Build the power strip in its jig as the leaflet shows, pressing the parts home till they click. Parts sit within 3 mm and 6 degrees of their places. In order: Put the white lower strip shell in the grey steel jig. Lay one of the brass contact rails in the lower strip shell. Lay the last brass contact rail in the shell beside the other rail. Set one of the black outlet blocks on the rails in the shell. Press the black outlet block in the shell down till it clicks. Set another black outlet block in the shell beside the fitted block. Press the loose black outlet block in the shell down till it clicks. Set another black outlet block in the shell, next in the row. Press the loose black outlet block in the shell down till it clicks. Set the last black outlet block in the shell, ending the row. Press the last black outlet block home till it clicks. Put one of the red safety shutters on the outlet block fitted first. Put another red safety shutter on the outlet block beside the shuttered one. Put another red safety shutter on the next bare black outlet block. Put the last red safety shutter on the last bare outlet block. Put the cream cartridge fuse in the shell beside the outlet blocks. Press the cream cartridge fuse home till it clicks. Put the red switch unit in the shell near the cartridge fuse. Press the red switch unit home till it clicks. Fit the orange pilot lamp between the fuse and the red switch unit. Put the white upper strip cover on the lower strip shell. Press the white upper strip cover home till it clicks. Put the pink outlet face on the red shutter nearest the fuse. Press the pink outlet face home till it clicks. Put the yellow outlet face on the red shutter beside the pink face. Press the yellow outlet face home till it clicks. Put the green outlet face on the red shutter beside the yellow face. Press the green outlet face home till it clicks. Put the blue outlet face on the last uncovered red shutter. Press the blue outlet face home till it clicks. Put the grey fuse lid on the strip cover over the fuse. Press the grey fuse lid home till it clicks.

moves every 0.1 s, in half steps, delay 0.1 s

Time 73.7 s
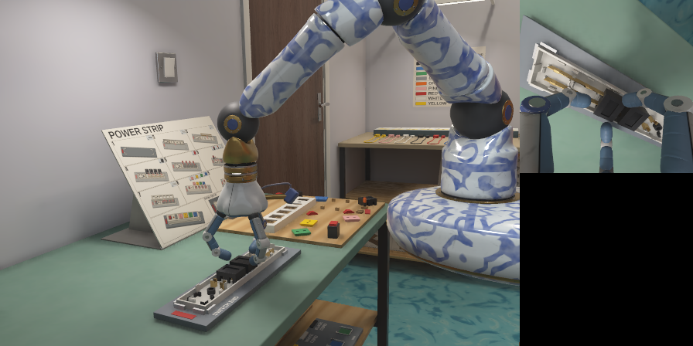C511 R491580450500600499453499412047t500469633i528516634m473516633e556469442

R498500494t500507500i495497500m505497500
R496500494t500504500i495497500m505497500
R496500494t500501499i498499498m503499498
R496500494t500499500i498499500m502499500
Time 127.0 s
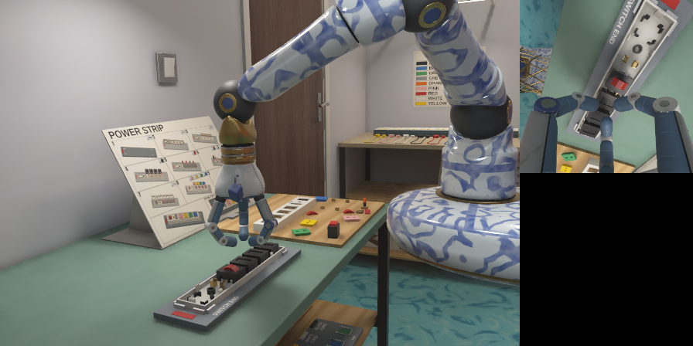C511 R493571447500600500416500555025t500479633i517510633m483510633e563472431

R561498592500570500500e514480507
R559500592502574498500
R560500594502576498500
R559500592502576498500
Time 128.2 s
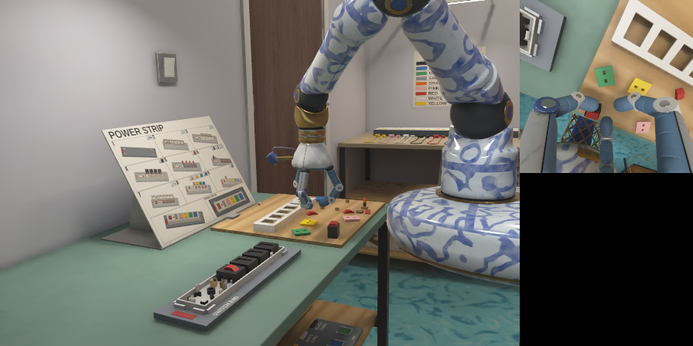C511 R531571506499600500557501582025t500479633i518510633m482510633e558465443

R559500590500574498500e453520553
R559500592502574500500e454520561
R557504590502566500500e454522569
R557512586502556498500
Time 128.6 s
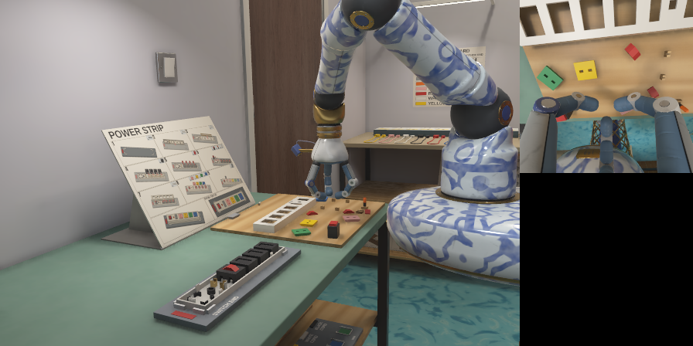C511 R543572526499600499592501540025t500479633i518510633m482510633e548469455

R548520573500538498500
R533530550502518500500
R518536529502506500500
R509534513
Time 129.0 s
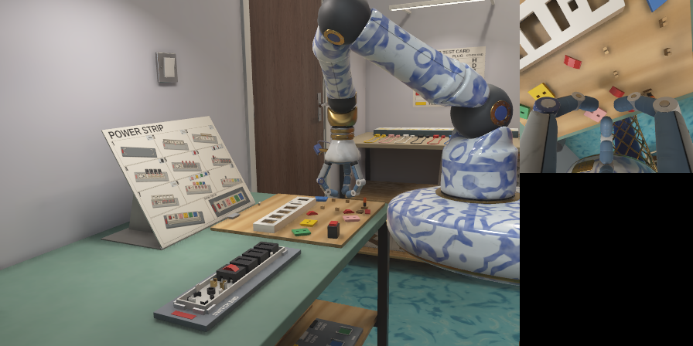C511 R552575540500600499599500512025t500479633i518510633m482510633e541474471

R504524504
hold
R500502498
hold
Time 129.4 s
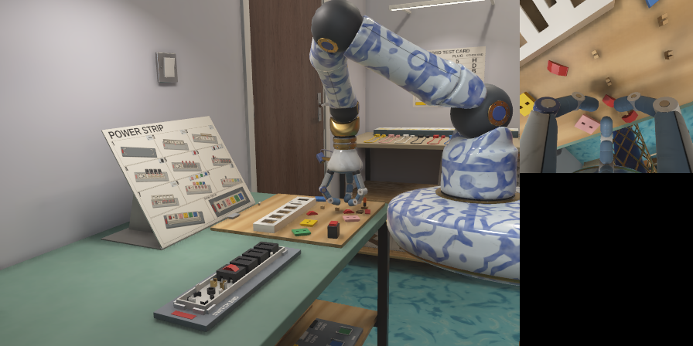C511 R554581542500600500599500511025t500479633i518510633m482510633e539476475

R500500500
R500504500
R500510502
R500514502500502500500
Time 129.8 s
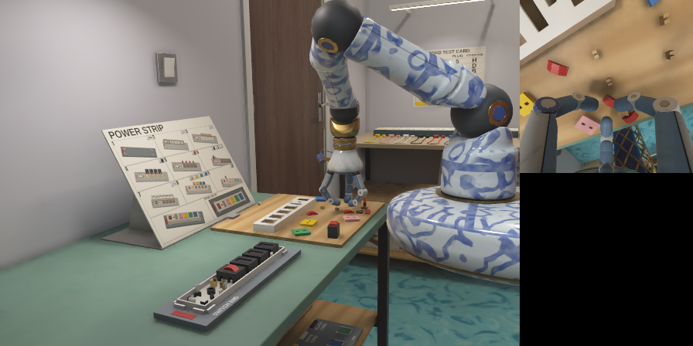C511 R554581542500600500599500511025t500479633i518510633m482510633e539476475

R500518502e492514504
R500518500e492514504
R500514500e494510504
R500510500
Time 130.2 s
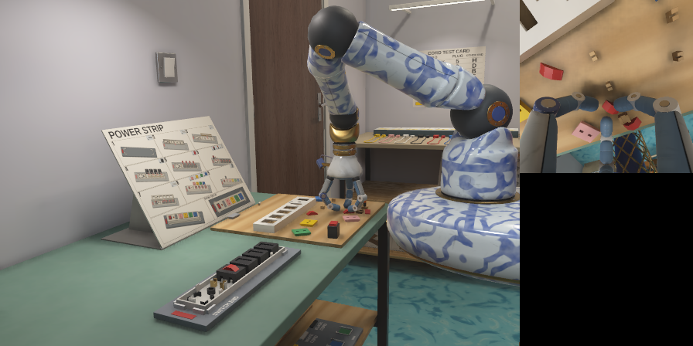C511 R554585543500600500599500510025t500479633i518510633m482510633e537479476

hold
hold
Rt500503500i498499500m502498500
Rt500506500i496498500m505497500
Ri496498500
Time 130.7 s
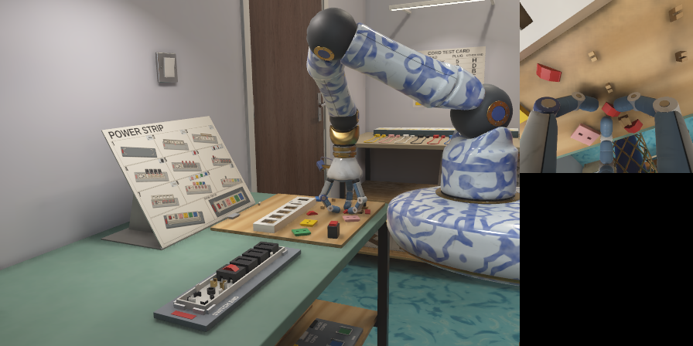C511 R554586543500600500599500510024t500480633i517510633m483510633e537480477

Rt500504500i496497500m505497500
Rt500504500i496497500m505497500
Rt500504500i500500499m501500499
Rt500504500i500501499
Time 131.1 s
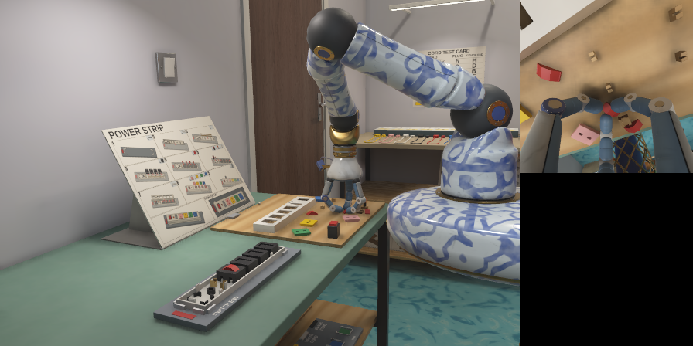C511 R554586543500600500599500510014t500486633i514507633m487507634e537480477

Rt500505500
Rt500505500
Rt500505500
Rt500500499i498499499m502499499
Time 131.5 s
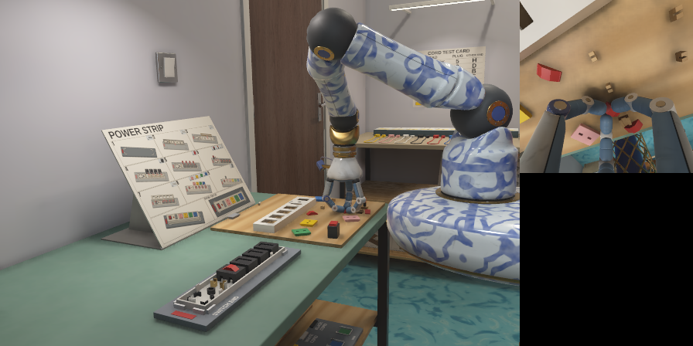C511 R554586543500600500599500510010t500492633i515508633m487507633e537480477

Rt500500498i496498497m504497497
hold
Rt500502499i495498498m505498498
hold
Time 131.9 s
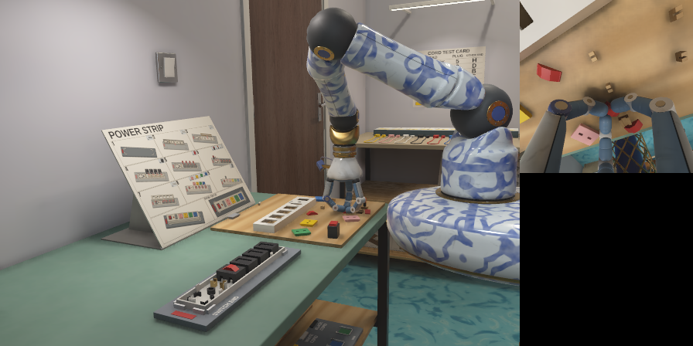C511 R554586543500600500599500510009t500494631i514507632m487506632e537480477

R502490500
R502476500m505499497
R500462500m505499497
R500454500
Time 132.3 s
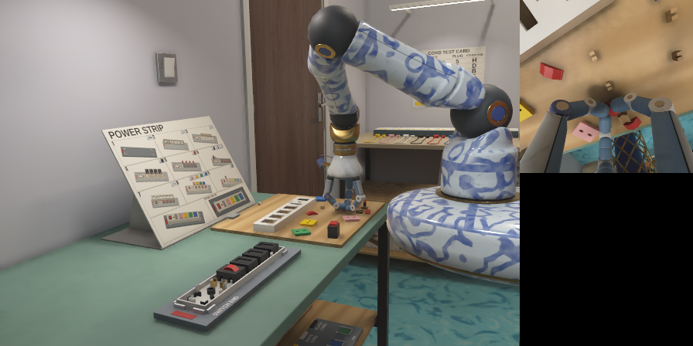C511 R554584543500600500599500510007t500495631i514507633m487505633e538478476

R500456500
R500464500
R500480502
hold
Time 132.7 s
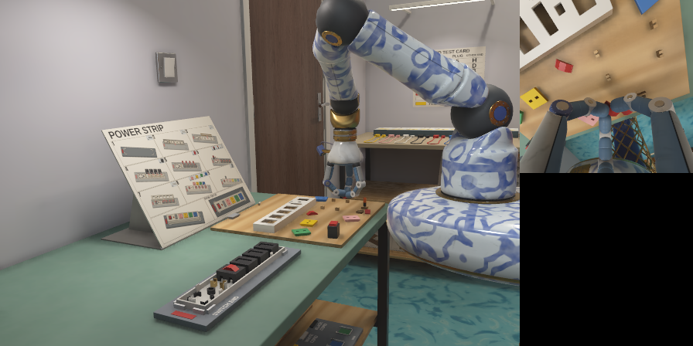C511 R554575543499600500599500510007t500495631i514507633m487505633e541473473

R500500500
hold
hold
hold
R491492487e501502480
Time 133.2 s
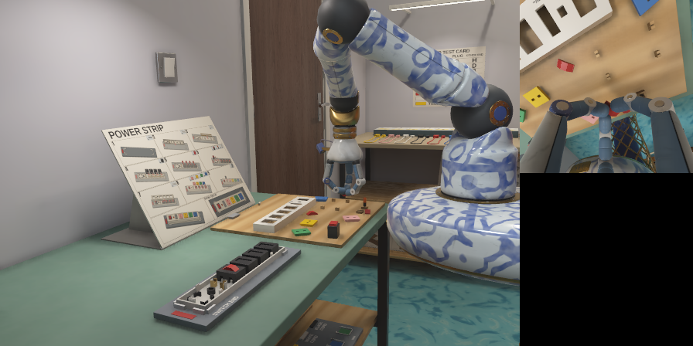C511 R554574543500600500599500510007t500495631i514507633m487505633e542473473

R482486471502496500500e509498458
R465488446502480500500e520490435
R452494427502462502500e533484424
R449496419502446502500e541480424
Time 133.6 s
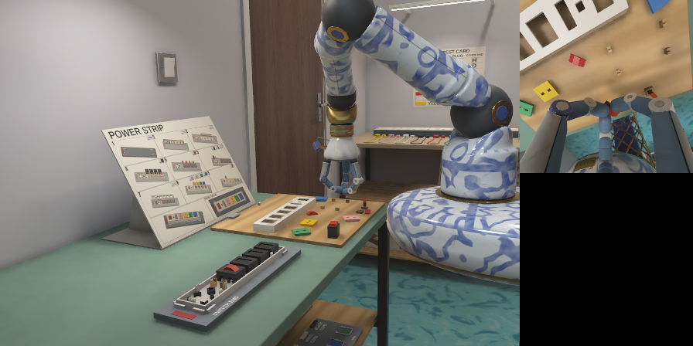C511 R550573537500600501599500516007t500495631i514507633m487505633e543472465

R451498423502434502500e542478436
R452500425502430502500e543476447
R452500427502430504500e545476457
R452500425500430504500e544478465
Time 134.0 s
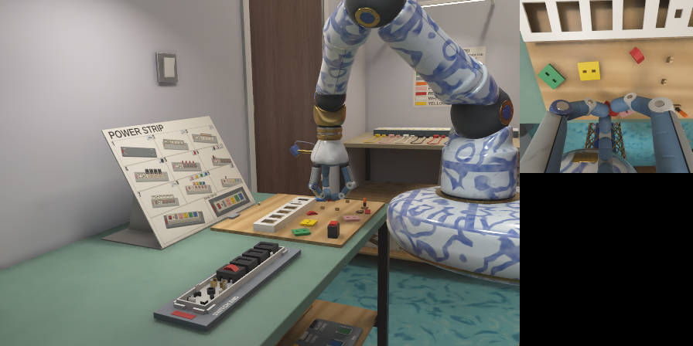C511 R539572520498600503582500557007t500495631i514507633m487505633e552467450

R452500427500430504500e540480470
R452500427500430506500e537480478
R452498427500430506500e533482484
R452498427498430504500e527484490
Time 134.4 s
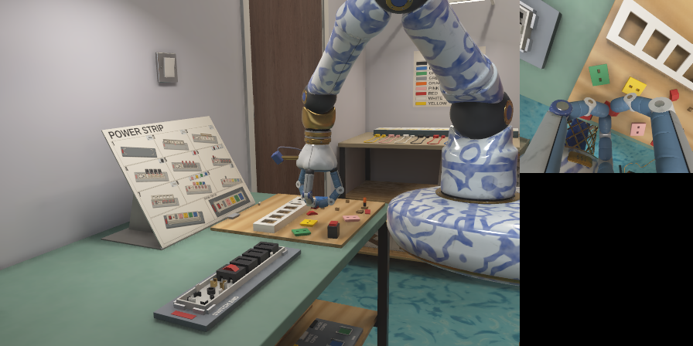C511 R529572504494600501542501591007t500495631i514507633m487505633e561463443

R452500427498430504500e520488493
R452500427498430504500e516490497
R454500429498430504500e510492499
R452500429496432504500e504496500
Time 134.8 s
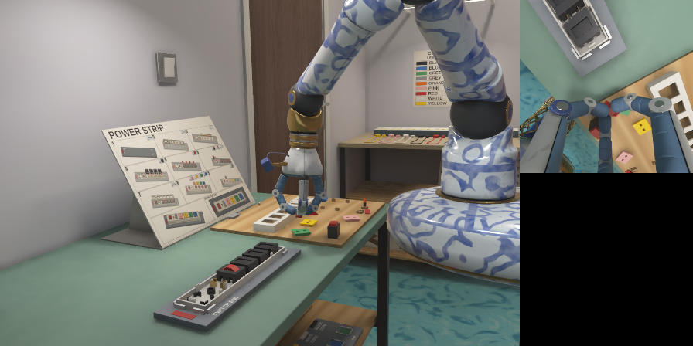C511 R519572488492600497491502600007t500495631i514507633m487505633e566461440

R452498429496432504500e498500502
R452498427496430504500e494502502
R452500427494430504500e490506501
R450500429494432504500e484512501
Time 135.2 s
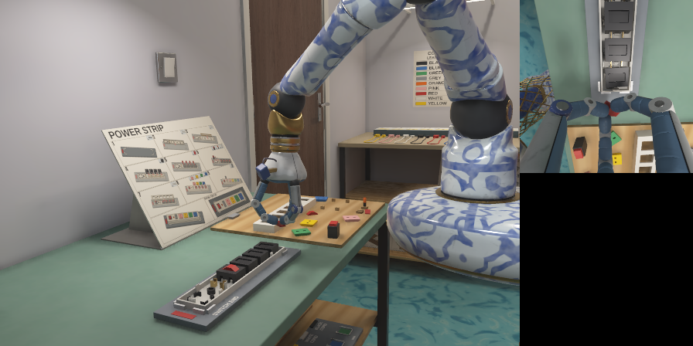C511 R509572472493599491443503582007t500495631i514507633m487505633e566461440

R450500427494434502500e482518499
R454504431496448502500
R460508437496466502500
R467512450498482502500
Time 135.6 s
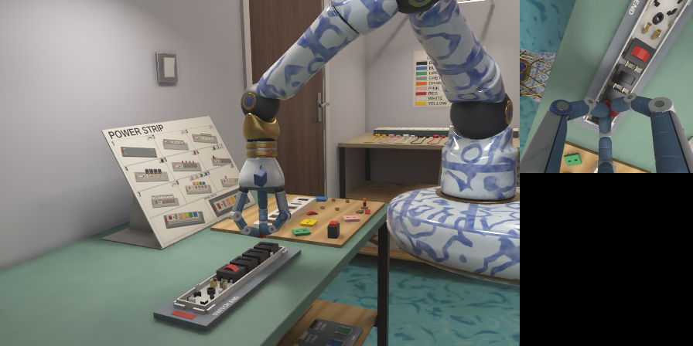C511 R499572457497599486412504548007t500495631i514507633m487505633e562465439

R476514464
R487518479
R493518490
R498512498
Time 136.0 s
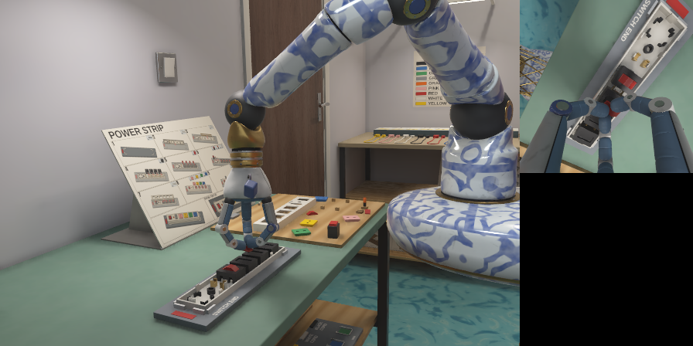C511 R493575449498599485409504541007t500495631i514507633m487505633e559469437

hold
hold
R500500500
hold
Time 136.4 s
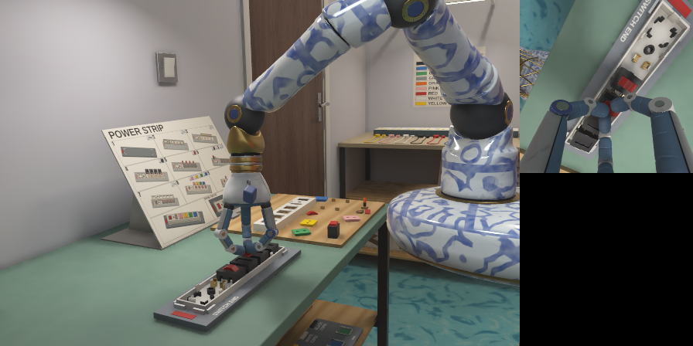C511 R493577448498599485409504541007t500495631i514507633m487505633e559470437

hold
R500500502496496494500
R498502504491492487500
R498504504491492485500
R498504502493494488500
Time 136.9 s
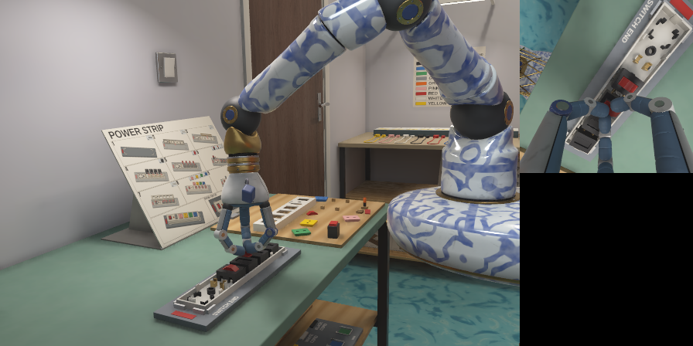C511 R493577448502598482408509538007t500495631i514507633m487505633e556471439

R500506500494496492500
R500508502e490512499
R500508500
R500506500
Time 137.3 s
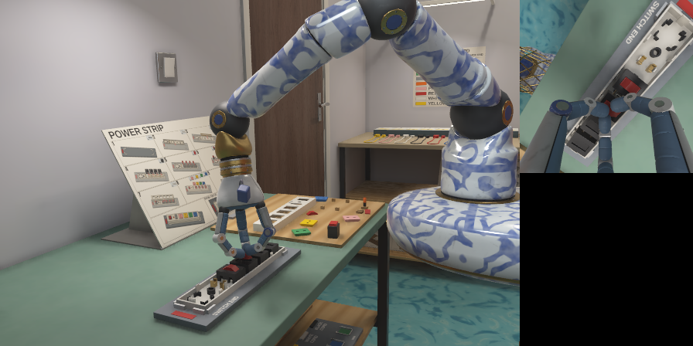C511 R493579449509597478408516535007t500495631i514507633m487505633e552474441

R500504504
R500502506
hold
R500502502
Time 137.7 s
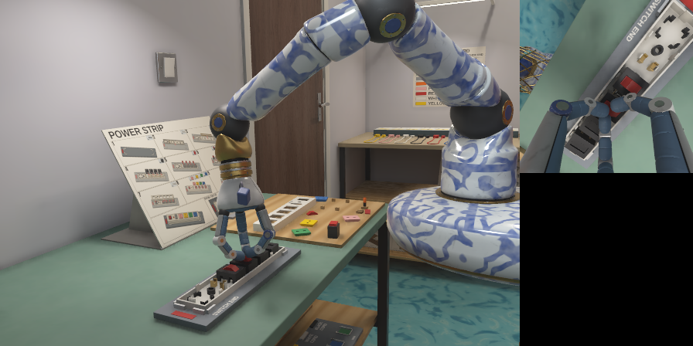C511 R493580449509597478408517535007t500495631i515507633m487505633e552475440

Rt500499501i496499498m504500499
hold
R500500500t500499500
Rm503500498
